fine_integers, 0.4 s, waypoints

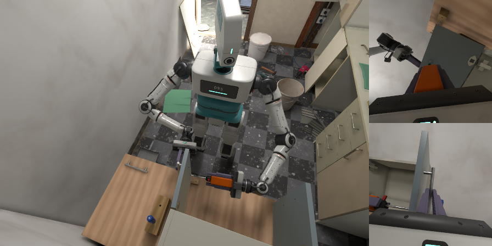R 568 -86 260, 95 15 26, 15 -99 2, 11. L 559 69 198, 12 -99 0, 86 10 -50, 42. Base. Camera 877 104 1187, -51 -23 -83, -32 94 -6
56823,-8616,25970,-18364,-1621,-24070,1147,55857,6903,19812,7961,16073,-15038,4189,0,0,0

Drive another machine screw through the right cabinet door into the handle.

56037,-6396,25784,-18108,-2103,-23433,14,55213,4809,19995,8220,15930,-15203,3194,-12,-2,-2
